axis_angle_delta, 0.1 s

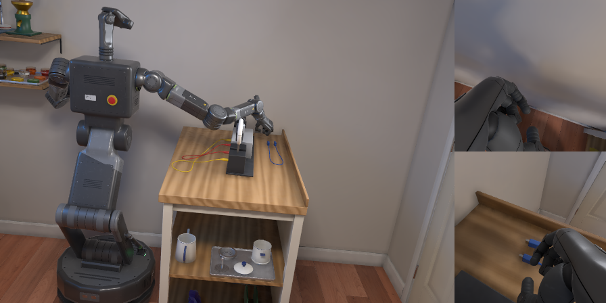R 367 -767 74, 44 21 -87, 16 -98 -16, 9, tips 17 30 107, 18 64 108, 6 43 74, -10 40 66, -22 39 59. L 445 102 162, -1 -54 -84, -66 -63 41, 10, tips 17 -29 106, 17 -65 108, 6 -43 74, -10 -40 66, -22 -39 60. Base. Camera -1966 -690 812, 94 4 -35, 8 -99 9

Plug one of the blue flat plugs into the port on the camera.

right position: 0.5 -2.1 -2.3; rotation: -0.96 -0.16 -0.24 4.2; gripper: 0.9; thumb: 0.0 0.0 0.0; index: 0.0 0.0 0.0; middle: 0.0 0.0 0.0; ring: 0.0 0.0 0.1; little: 0.0 0.0 0.0
left position: 0.0 0.0 0.0; gripper: 1.0; thumb: 0.0 0.0 -0.1; index: 0.0 0.0 0.0; middle: 0.0 0.0 0.0; ring: 0.0 0.0 0.0; little: 0.0 0.0 0.0
base: 0.0 0.0 0.0
